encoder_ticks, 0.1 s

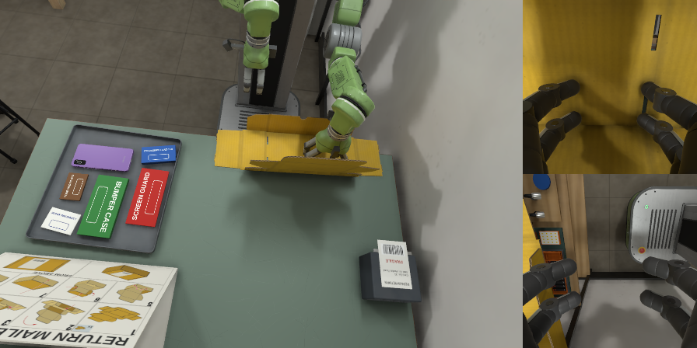R joints -28 -52 95 74 71 -161 -83, 344 -59 99, 0 0 -100, -100 -3 0, 60, tips 19 -38 138, 18 38 138, -18 38 138, -18 -38 138. L joints -3 4 43 64 127 140 41, 550 172 18, 5 -1 -100, -3 100 -1, 59, tips 18 38 146, 18 -37 147, -18 -38 146, -18 38 146. Torso joints 677. Base. Camera 976 -60 808, -41 6 -91, -7 99 10
1733,1461,3128,2891,2859,219,1106,60,19,-38,138,18,38,138,-18,38,138,-18,-38,138,2016,2099,2541,2775,3488,3639,2516,59,18,38,146,18,-37,147,-18,-38,146,-18,38,146,677,0,0,2048

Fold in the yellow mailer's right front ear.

1734,1464,3130,2886,2860,219,1106,106,19,-64,147,18,65,147,-18,65,147,-18,-65,147,2013,2096,2523,2785,3502,3613,2531,76,17,44,147,18,-48,148,-18,-38,146,-18,38,146,676,0,0,2048
